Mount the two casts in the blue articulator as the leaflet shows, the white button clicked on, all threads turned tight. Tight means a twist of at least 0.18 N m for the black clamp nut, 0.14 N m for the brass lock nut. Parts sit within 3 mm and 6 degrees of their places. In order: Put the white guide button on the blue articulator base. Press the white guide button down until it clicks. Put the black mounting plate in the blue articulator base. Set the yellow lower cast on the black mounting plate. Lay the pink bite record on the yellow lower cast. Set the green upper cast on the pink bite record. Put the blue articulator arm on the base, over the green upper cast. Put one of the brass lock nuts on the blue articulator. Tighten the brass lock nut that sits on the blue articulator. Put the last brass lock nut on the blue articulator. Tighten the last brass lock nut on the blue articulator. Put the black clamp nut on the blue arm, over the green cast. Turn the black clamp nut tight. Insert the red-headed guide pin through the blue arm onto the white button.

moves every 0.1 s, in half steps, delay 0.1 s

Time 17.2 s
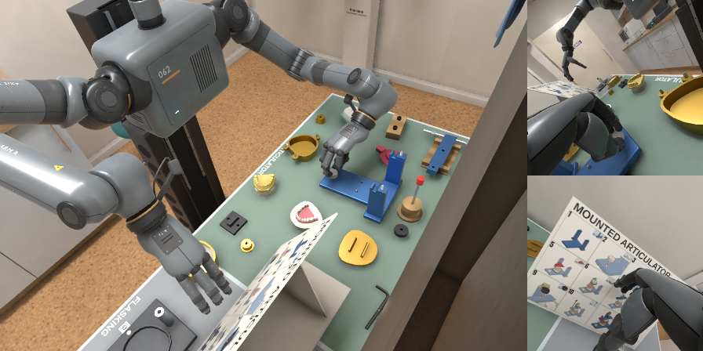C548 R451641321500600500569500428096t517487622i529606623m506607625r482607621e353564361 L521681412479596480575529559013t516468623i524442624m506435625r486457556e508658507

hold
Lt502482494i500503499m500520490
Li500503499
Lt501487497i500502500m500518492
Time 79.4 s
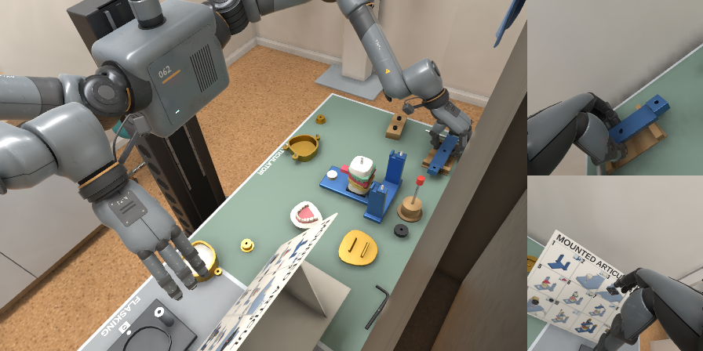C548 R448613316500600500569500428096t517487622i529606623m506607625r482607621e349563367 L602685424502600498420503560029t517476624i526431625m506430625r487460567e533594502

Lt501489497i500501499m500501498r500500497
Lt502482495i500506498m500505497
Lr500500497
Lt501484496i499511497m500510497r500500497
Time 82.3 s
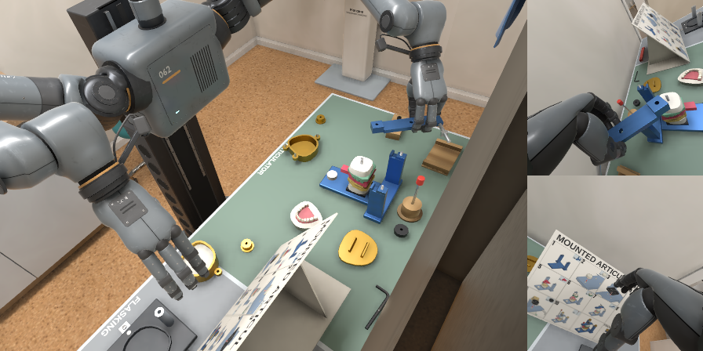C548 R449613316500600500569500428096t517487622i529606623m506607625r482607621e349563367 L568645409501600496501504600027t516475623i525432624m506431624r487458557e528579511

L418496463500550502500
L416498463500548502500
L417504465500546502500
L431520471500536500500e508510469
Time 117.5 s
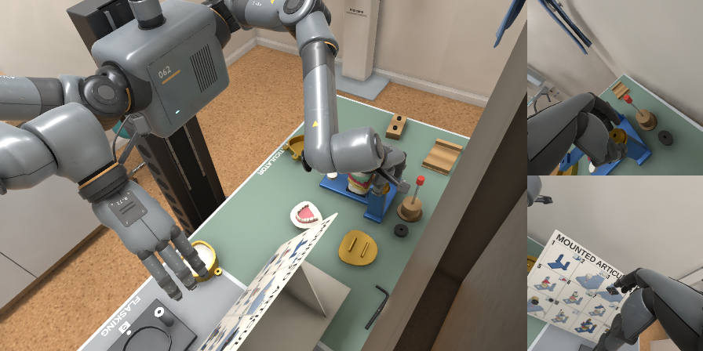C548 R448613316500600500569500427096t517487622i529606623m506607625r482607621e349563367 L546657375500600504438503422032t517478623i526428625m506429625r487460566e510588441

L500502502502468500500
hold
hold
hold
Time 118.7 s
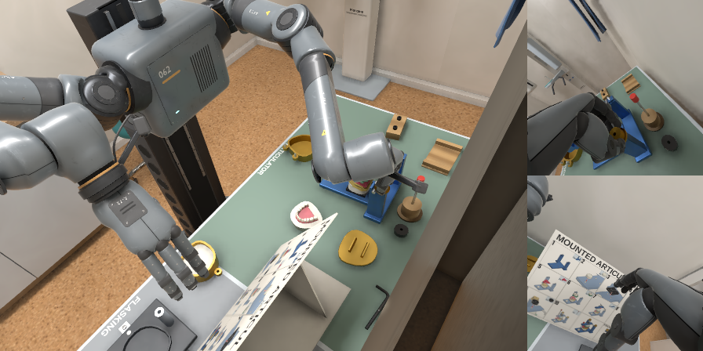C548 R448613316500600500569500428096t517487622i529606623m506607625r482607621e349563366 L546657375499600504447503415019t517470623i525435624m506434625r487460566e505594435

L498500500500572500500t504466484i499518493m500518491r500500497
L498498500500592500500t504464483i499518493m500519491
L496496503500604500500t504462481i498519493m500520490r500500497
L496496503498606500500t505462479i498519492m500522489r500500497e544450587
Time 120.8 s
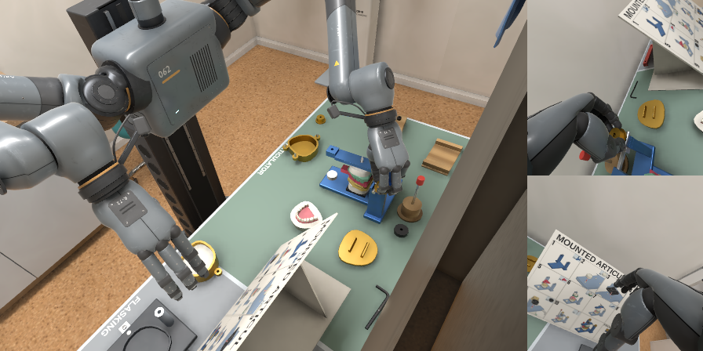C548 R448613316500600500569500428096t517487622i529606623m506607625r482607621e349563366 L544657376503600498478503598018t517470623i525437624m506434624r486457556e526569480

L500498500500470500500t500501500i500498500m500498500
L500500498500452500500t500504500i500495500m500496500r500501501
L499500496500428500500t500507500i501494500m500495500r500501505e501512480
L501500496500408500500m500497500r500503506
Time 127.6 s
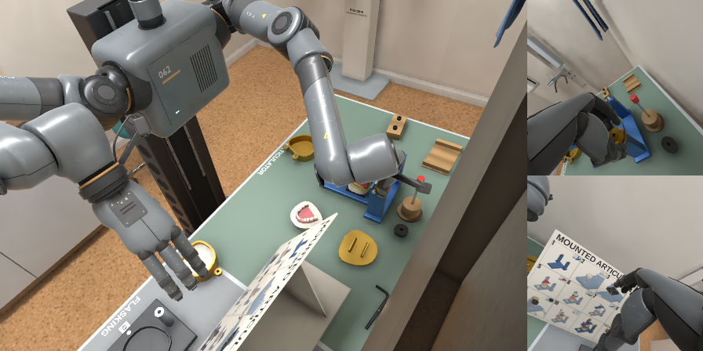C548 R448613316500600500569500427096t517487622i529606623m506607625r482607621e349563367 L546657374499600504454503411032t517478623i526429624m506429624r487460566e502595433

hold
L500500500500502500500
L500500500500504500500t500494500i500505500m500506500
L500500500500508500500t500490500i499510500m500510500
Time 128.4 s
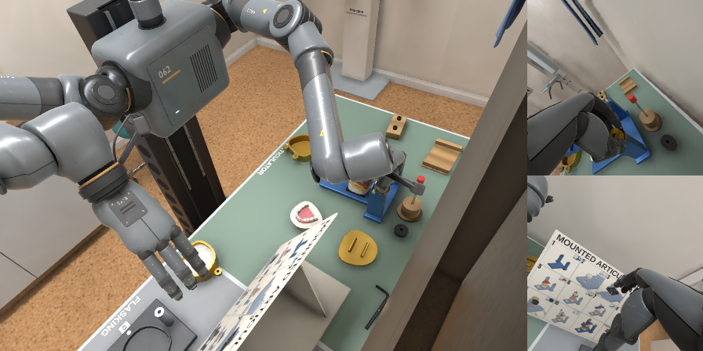C548 R448613316500600500569500428096t517487622i529606623m506607625r482607621e349563366 L546658375499600505442504418020t518470623i525435624m506434624r487460566e505590436

L496498501500586500500t503470489i499515495m500516494r500500497e541434563
L494498501500592500500t506456477i498520491m500523489
L494498503500592500500t505459478m500522489r500500497
L496498503500596500500t504460478i499518492m500523489r500500497e535458578
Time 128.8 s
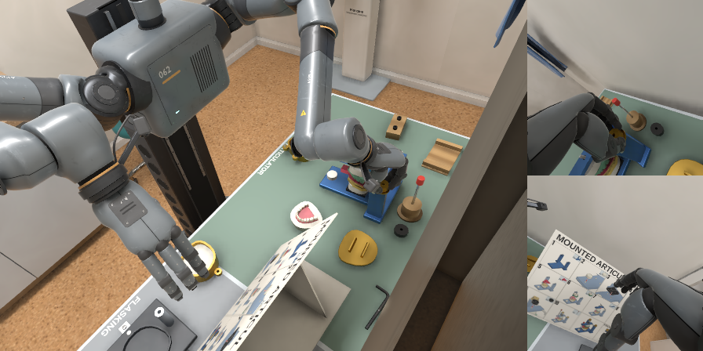C548 R448613316500600500569500427096t517487622i529606623m506607625r482607621e349563366 L545658374502600504406503465013t519468622i525440623m506435624r487460564e514577449

L497498505498596500500t503461479r500500497
L499498506498594500500t503463480i499517493
L501498506500588500500t502466483i499515494m500521490r500500497e529490577
L501498506500570500500t501470486i499513495m500518492
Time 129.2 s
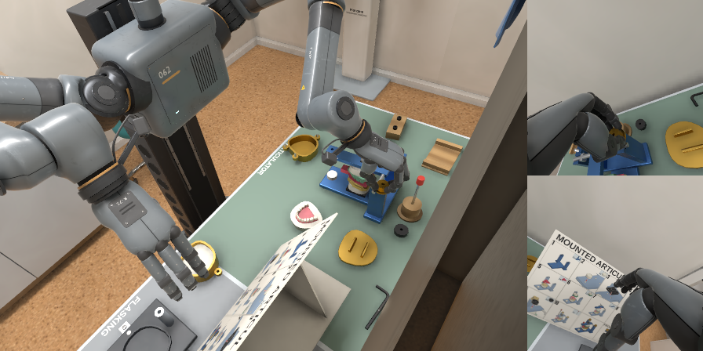C548 R448613316500600500569500428096t517487622i529606623m506607625r482607621e349563366 L544658375504600502407503537013t519467622i525440623m506435624r487460561e522571466

L501498504500548500500t500473488i499512496m500517493r500499497
L502498502500526500500t500475490i499511496m500516493
Lt499477491i499510497m500516494r500499499
Lt499479492i499509497m500515494r500499499
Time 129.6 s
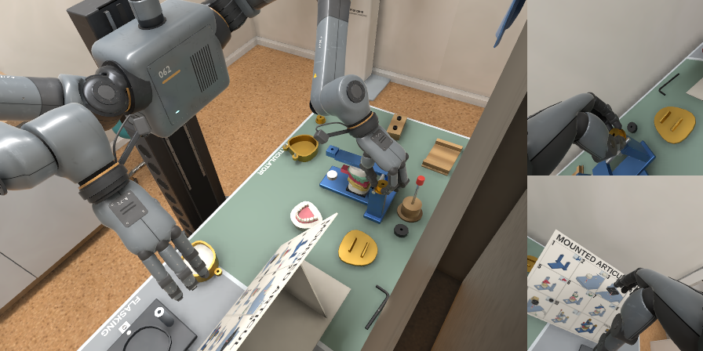C548 R449613316500600500569500428096t517487622i529606623m506607625r482607621e349563366 L544658375505600500428503570013t519467622i525439624m506435625r487459558e525571475

Lm500514494r500498499
Lt499484495i500506498m500511496r500499500
L502498502500498500500t500494499i500502500m500504499r500501500
L502498502500494500500t500500499i500499500m500499500r500501501
L502498502500490500500t500501500i500499500m500499500
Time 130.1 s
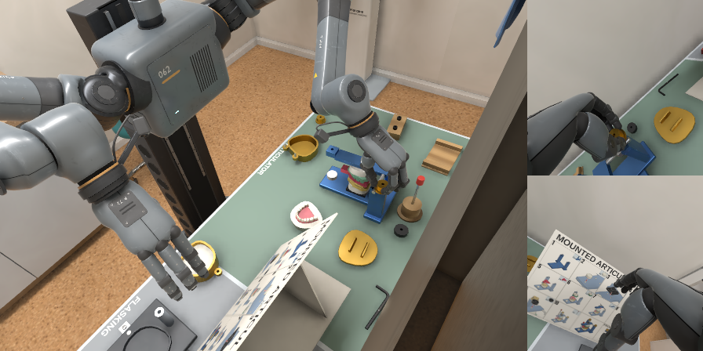C548 R448613316500600500569500428096t517487622i529606623m506607625r482607621e349563366 L544658375504600500428503569015t519469623i525439624m506435625r487458557e525571475

L500498500500486500500t500501500i500498500m500498500
L502498500500470500500t500501500i500498500m500498500e491496477
L502500500500450500500t499506500i501494500m500495500r500501501
L502500498500428500500t498508500i501491500m500495499r500501505e478500440
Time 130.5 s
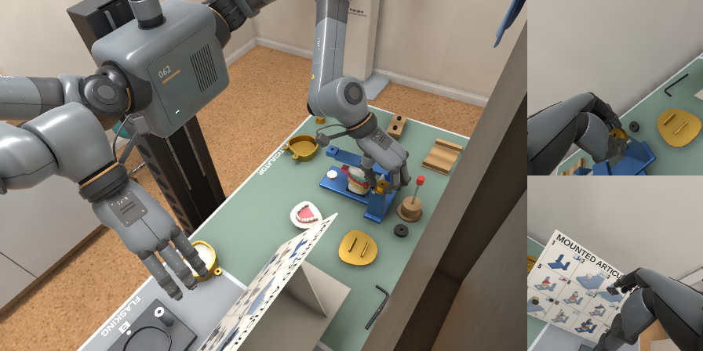C548 R449613316500600500569500428096t517487622i529606623m506607625r482607621e349563366 L544657375504600501419503559020t519471623i525437624m506432625r487458557e524571472

L501500496500412500500i501491500m500498499r500501505
L501500494500404500500t499503500i500496500r500501506e464520416
L504502497500402500500t499500500i500500501m500501500r500500505
L504500497502402500500
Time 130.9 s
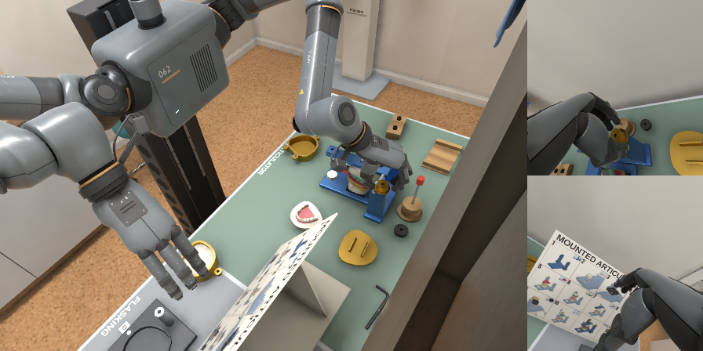C548 R448613316500600500569500428096t517487622i529606623m506607625r482607621e349563366 L545657375503600503400503500034t517478623i526427624m506428624r487460563e518573458

L504500499502404500500e455550423
L502502502502412500500r500500501
L502502502502418500500
L502502502500430500500
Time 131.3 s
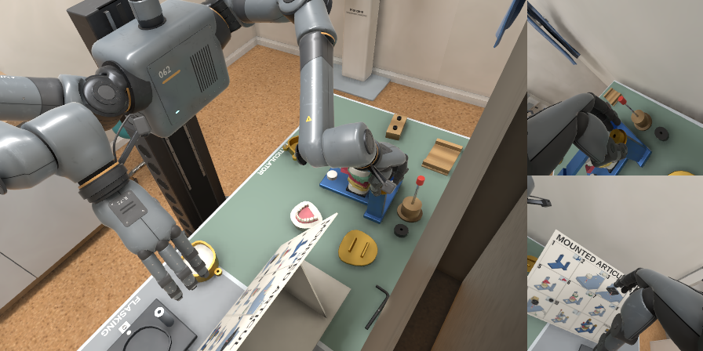C548 R448613316500600500569500427096t517487622i529606623m506607625r482607621e349563367 L546657374500600504425503433032t517478623i526429625m506429624r487460566e509584441

L504502501500444500500
L502500502500466500500
hold
hold
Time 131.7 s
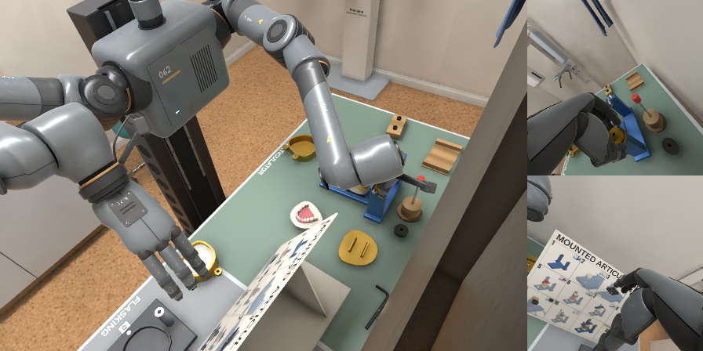C548 R448613316500600500569500427096t517487622i529606623m506607625r482607621e349563367 L546658374498600504459503409032t517478623i526429625m506429624r487460567e499598431

L502498502500500500500
hold
hold
Li500502499
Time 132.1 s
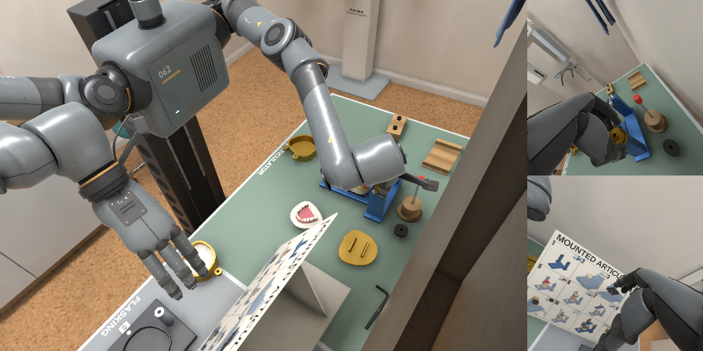C548 R448613316500600500569500428096t517487622i529606623m506607625r482607621e349563367 L546657375498600504460503408032t517478623i526429625m506429624r487460567e498598430

L500500500500502500500t500495500i499506499m500506500
L502500500500504500500t500490500m500510500
L502500500500508500500i500504500m500505500
L500500500500516500500t500497500i500503500m500499500
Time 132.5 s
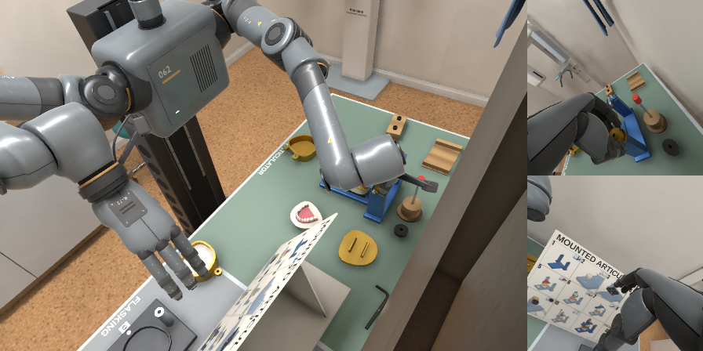C548 R448613316500600500569500428096t517487622i529606623m506607625r482607621e349563366 L547658375498600505458503409021t517472623i525434624m506434625r487460567e499598431

L500500498500532498500t500503500i500503500e534450530
L500500498498548498500i500504501
L496498501498568500500t501491498i500502499m500506498
L494498501500586500500t503472490i499510496m500514494r500500498
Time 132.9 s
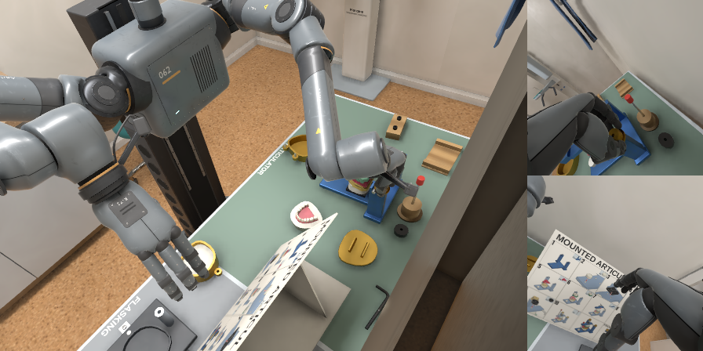C548 R448613316500600500569500428096t517487622i529606623m506607625r482607621e349563366 L546658374500600504434503425022t517473624i525438625m506432625r487460567e506589437

L494500501500594500500t505458480i499517492m500521491r500500497e539434567
L494498503500594500500t505458477i498519492m500522489
L495498505500576500500t504460478i499516493m500523489r500500497
L499498504500552500500t504462480i499515494r500500497
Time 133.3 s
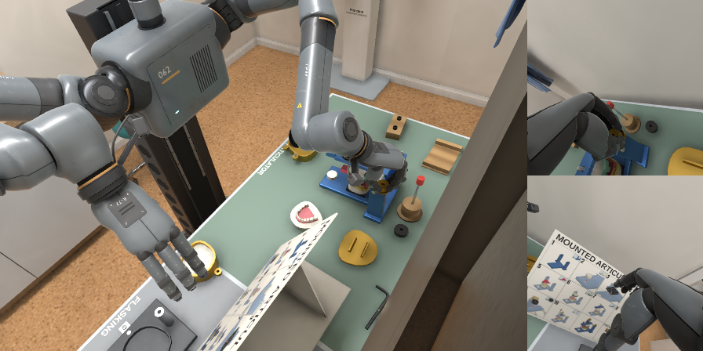C548 R448613316500600500569500427096t517487622i529606623m506607625r482607621e349563367 L545658374503600503401504485011t519465622i525442623m506434624r487460564e515575451

L501498504500528500500t503466483i499513495m500521491
L501498506t502470485i499511496m500518492r500500497
Lt501474488i499509497m500517493
Lt500478491i500507497m500515494r500499497
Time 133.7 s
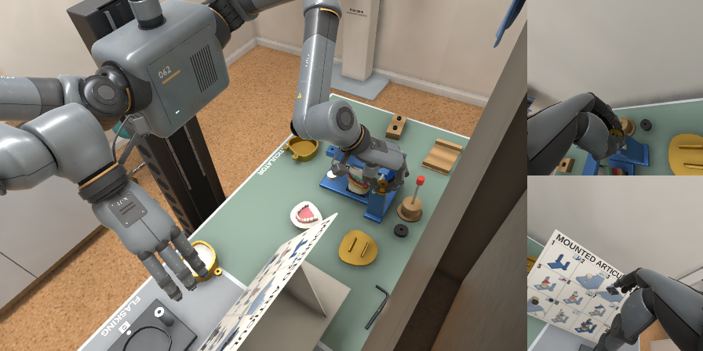C548 R448613316500600500569500427096t517487622i529606623m506607625r482607621e349563367 L544658374504600503400503503011t519465622i525441623m506434624r487460560e518572458

L503498504500502500500t499482493i500505498m500513495
L501500504500520500500t499484494i500504498m500512495r500499498e504492514
L499500504500538500500t499485495i500504499m500513495r500499498
L501498504500530500500t499483493i500505498m500514494
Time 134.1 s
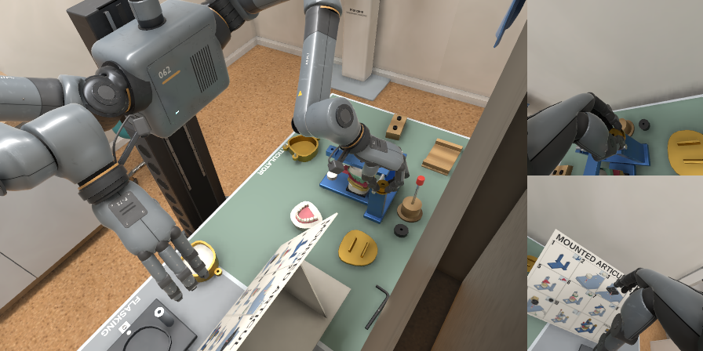C548 R448613316500600500569500428096t517487622i529606623m506607625r482607621e349563366 L544658374504600502401503514012t518466623i525440623m506433625r487459558e519571459

Lt499480492i500507498m500516494r500499499
Lt500478491i499508497m500516493
Lt500475489i499509497m500518492
L502498502500500500500
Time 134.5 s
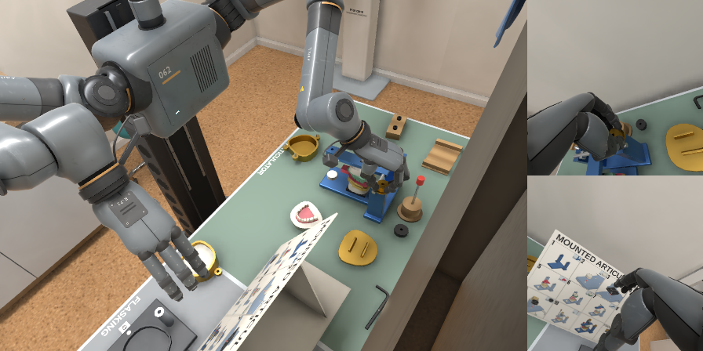C548 R448613316500600500569500428096t517487622i529606623m506607625r482607621e349563366 L544658374504600502403503524012t518466623i525441623m506434625r486458556e520571463

L501498504500520500500t500474489i499510497m500519492
L501498504500538500500i499509497
L501498504500530500500
Lt500477491i500506498m500516494
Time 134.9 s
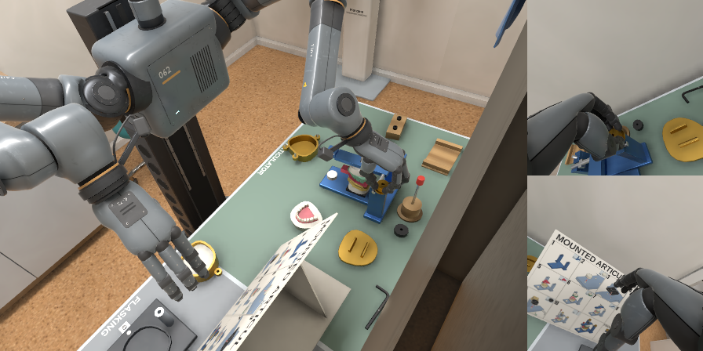C548 R449613316500600500569500428096t517487622i529606623m506607625r482607621e349563366 L544658374504600501409503541011t517466623i525442623m506434625r486458556e522570466

Lt500479492m500515494
Lt500481492i500505498
L503500504500502500500t500483494i500504499m500514495
L503500504500520500500i500503499m500515494e504496514
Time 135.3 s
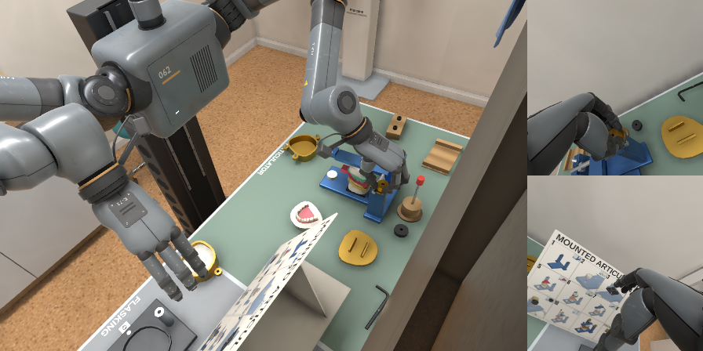C548 R448613316500600500569500428096t517487622i529606623m506607625r482607621e349563366 L544658374504600501410503543012t517466623i525441623m506433625r486458556e522570468

L503498504500538500500i500504499
L503500504500532500500
hold
hold
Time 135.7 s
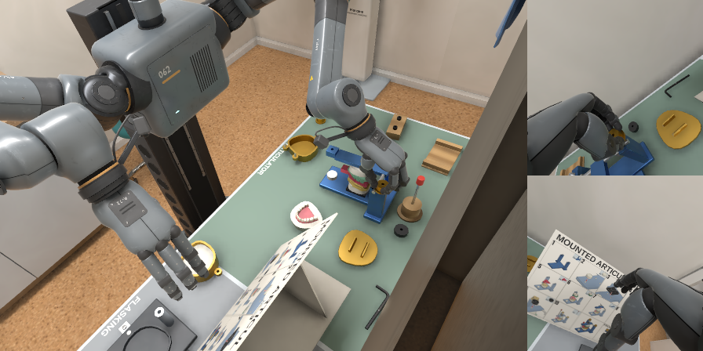C548 R448613316500600500569500428096t517487622i529606623m506607625r482607621e349563366 L544658375504600500421503561012t517467623i525441623m506434625r486458556e524570472

hold
L503500504500522500500
L503500504500542500500
L503498504500530500500e502496518
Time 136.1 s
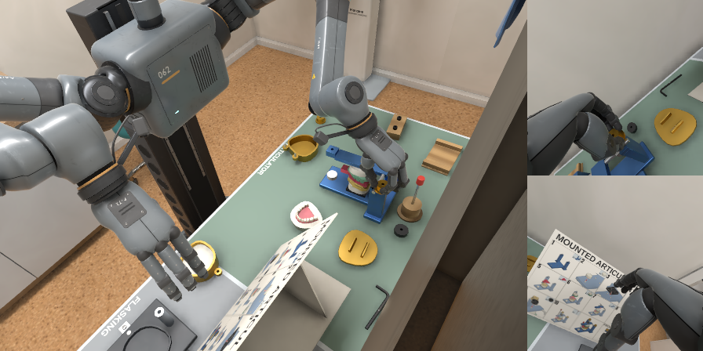C548 R448613316500600500569500428096t517487622i529606623m506607625r482607621e349563366 L543658375504600500428503570012t517467623i525442623m506434625r486458556e524570474

hold
hold
hold
L503500504500524500500
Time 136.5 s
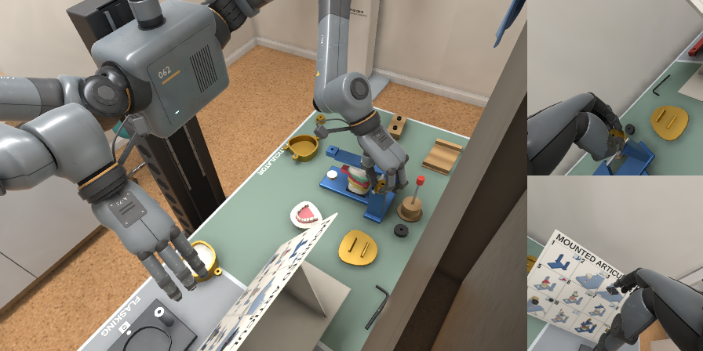C548 R448613316500600500569500427096t517487622i529606623m506607625r482607621e349563366 L543658375504600499435503576012t517467623i525441624m506434625r486458556e525570476

L503500504500544498500
L505498503500530498500t499482494i500502499
L504498501500510500500
hold
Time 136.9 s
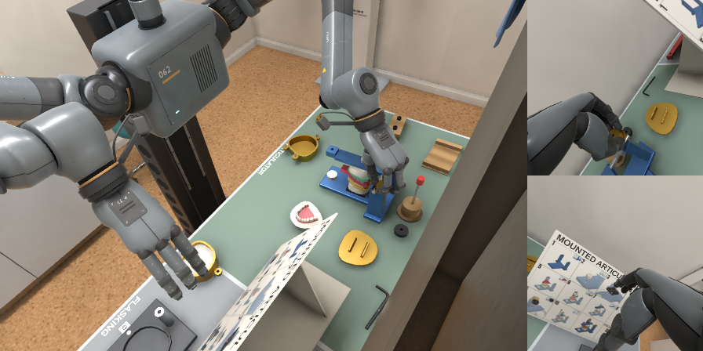C548 R448613316500600500569500428096t517487622i529606623m506607625r482607621e349563366 L543658375504600498452504588013t517467623i525441624m506434625r486458556e526570479

hold
L505500503500524500500
L505500503502544500500e490480497
L504500501500532500500
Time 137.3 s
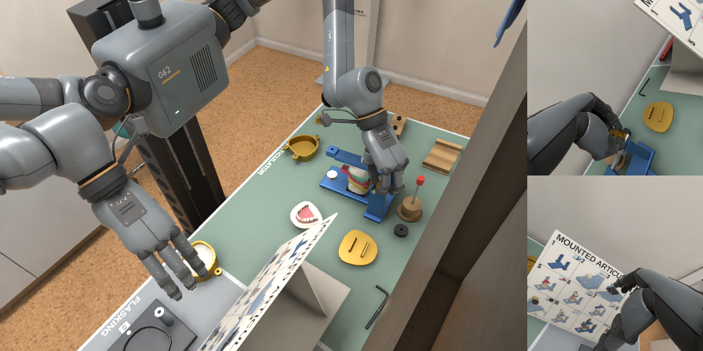C548 R448613316500600500569500428096t517487622i529606623m506607625r482607621e349563366 L543658376504600498463503593012t518466623i525441623m506434625r486458556e525570480

hold
hold
hold
L504500501502518500500e502502500
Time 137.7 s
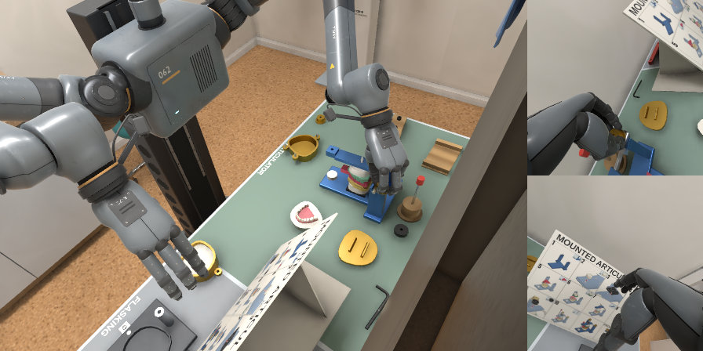C548 R448613316500600500569500428096t517487622i529606623m506607625r482607621e349564367 L543658376504600497471504596012t518466623i525440623m506434625r486458556e524568479

L504500501502532500500
L502500502500524500500t496483493i500504499m500515493
hold
hold
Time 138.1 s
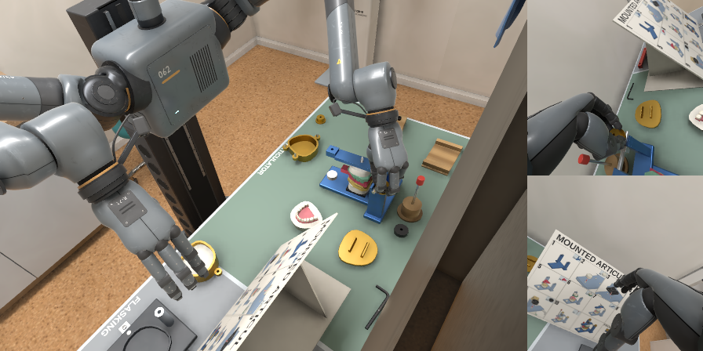C548 R448613316500600500569500428096t517487622i529606623m506607625r482607621e349563366 L544658376503600497486503599012t519466623i525440624m506434625r486458556e525568479

L502500500t495481492i500505498m500515493
L502500500500504500500t496478491i500506498m500517492
L502500502500518500500
L502500502500532500500t496476490i500506498
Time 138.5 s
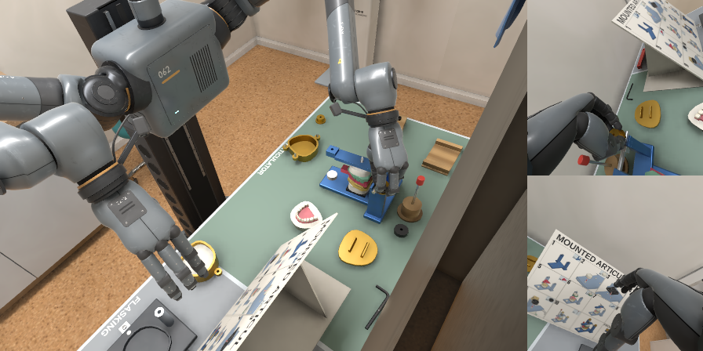C548 R448613316500600500569500428096t517487622i529606623m506607625r482607621e349563366 L544658376503600497489503599012t519466623i525441623m506435624r486458556e525568479

L502500502500524500500
Lt495477490
Lt495477491
L502500500500502500500
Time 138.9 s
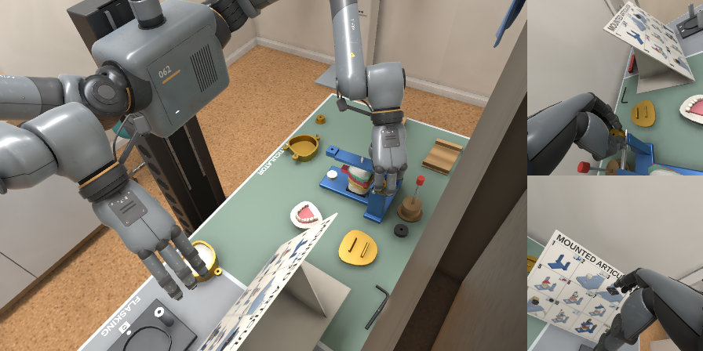C548 R448613316500600500569500428096t517487622i529606623m506607625r482607621e349563366 L544658376503600496502503600012t519466623i525441623m506434624r486458556e528574482

hold
Lt494479491m500516493
L502500500500506500500t494480492i500505499m500515493
L504500499500524500500t493481492i500504499
